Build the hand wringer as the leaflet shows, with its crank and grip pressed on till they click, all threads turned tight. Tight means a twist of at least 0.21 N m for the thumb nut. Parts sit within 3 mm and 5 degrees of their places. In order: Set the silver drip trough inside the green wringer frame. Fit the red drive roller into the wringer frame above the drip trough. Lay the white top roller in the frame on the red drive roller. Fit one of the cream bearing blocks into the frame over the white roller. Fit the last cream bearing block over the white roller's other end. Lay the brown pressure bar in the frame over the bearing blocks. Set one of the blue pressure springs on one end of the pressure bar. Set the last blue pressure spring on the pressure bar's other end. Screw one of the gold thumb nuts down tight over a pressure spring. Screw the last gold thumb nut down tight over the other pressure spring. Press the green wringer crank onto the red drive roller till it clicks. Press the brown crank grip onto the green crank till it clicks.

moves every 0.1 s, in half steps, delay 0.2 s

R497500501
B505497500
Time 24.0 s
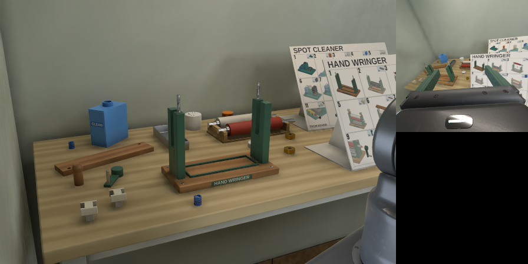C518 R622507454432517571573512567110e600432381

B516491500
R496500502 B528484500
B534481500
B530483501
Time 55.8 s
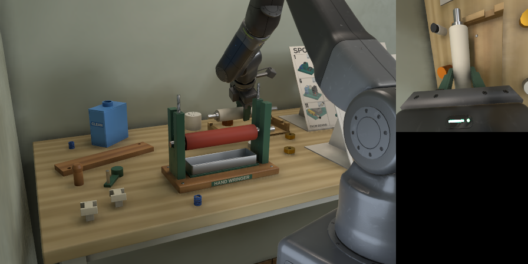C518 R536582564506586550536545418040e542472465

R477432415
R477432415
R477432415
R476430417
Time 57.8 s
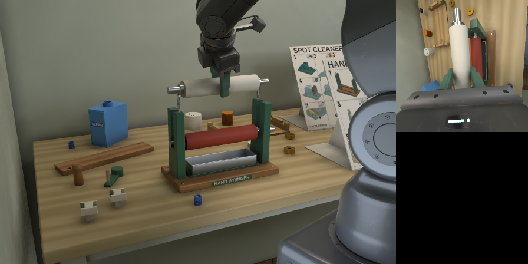C518 R512543479506586550536545418040e551431398

hold
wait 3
R502496501
hold
hold
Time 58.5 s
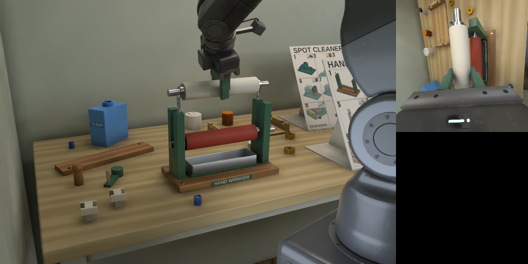C518 R512544479506586550535545418040e551431398

hold
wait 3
R502522497
R502544497
R501538498
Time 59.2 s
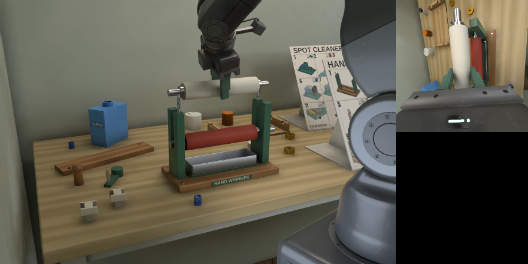C518 R512544479506586550535545418040e551431399

R501524498
R504530498
R504546498
R504552498
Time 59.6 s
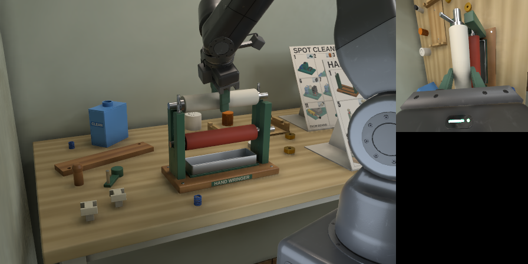C518 R512552479506586550535545418040e546433403

R502552497
R501532498
R500518496
hold
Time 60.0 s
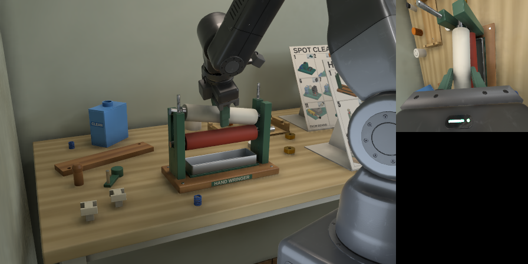C518 R512560479506586550533546417041e540436410

hold
hold
hold
R501498498
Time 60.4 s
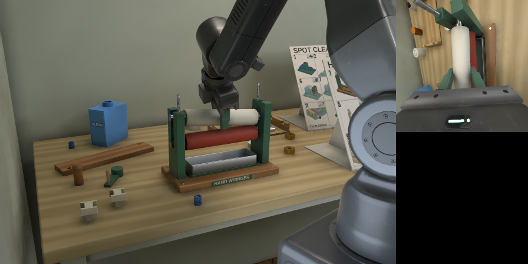C518 R512562479506586551534546418040e540436411

R501490498
R501488498
hold
hold
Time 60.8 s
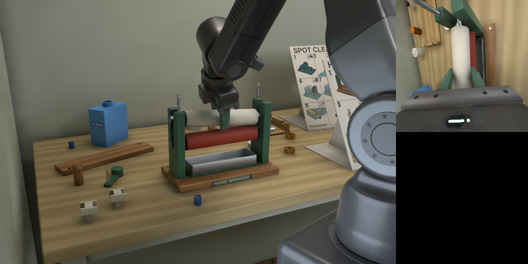C518 R512563480506586550535545418040e540436411

hold
R501494498500500500500
hold
hold
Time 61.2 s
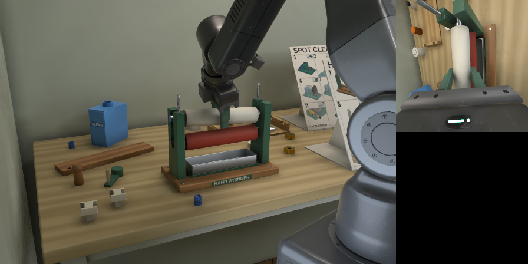C518 R512562479506586550535545418040e540436410

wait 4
R501500498503500495500
R503504499505500491500
R503508499505500491500
R503508499502500492500
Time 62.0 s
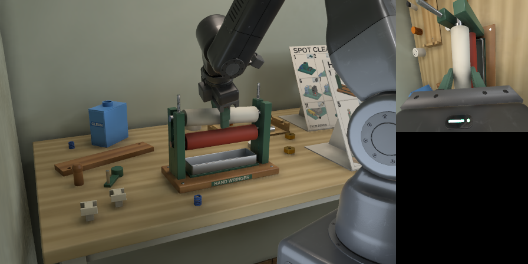C518 R513561480507586550536545418040e540436410

R503504499501502494500
R501502498
R501502498
R501502498
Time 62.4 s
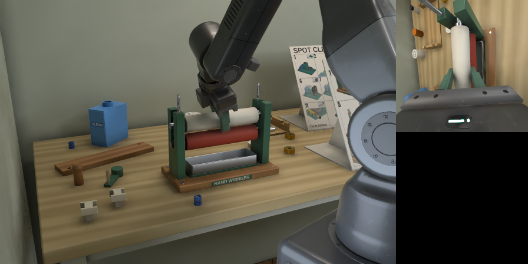C518 R513564480513584552538544419040e536438412

hold
hold
R501500498502500501510
hold
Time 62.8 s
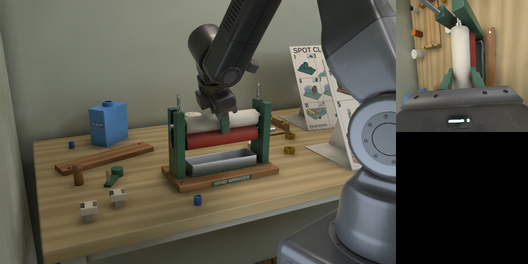C518 R513565480514584552538544419040e536438413

hold
hold
hold
hold
